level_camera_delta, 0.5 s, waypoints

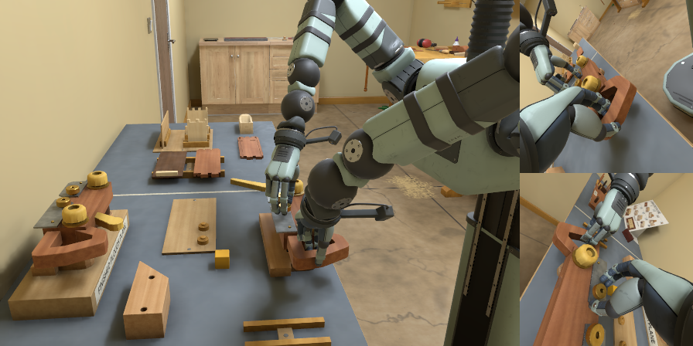R 52 390 808, 0 100 0, -40 0 -92, 35, tips 13 16 104, 20 63 105, 5 63 105, -8 34 55. L 100 421 671, 0 100 0, 15 0 -99, 18, tips 12 -24 104, 20 -56 105, 5 -53 105, -8 -36 47. Base. Camera 1357, 0 37 93, 100 0 0

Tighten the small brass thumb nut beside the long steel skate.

R499500500499373500501t500500500i500499500m500500500r500500500 L500500500500502499485t501479493i500511496m500510496r500500500 B500500500
